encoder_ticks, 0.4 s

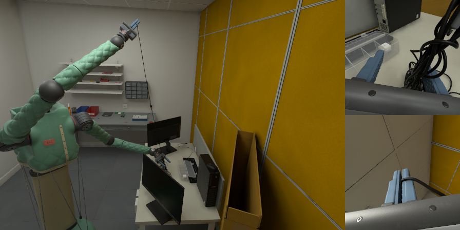R joints 133 -16 -61 59 -21 -18 18, 463 523 1400, 12 72 68, 53 53 -66, 3. L joints 147 143 -142 91 115 -29 -88, 486 862 125, 96 3 -28, -4 -97 -24, 64. Torso joints 827. Camera 1577 -397 1236, -60 73 -33, 76 65 4
3556,1867,1356,2723,1809,1848,2258,3,3722,3680,436,3082,3357,1723,1044,64,827

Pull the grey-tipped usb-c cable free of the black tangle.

3556,1859,1362,2713,1799,1851,2259,0,3699,3696,443,3069,3430,1712,968,67,827
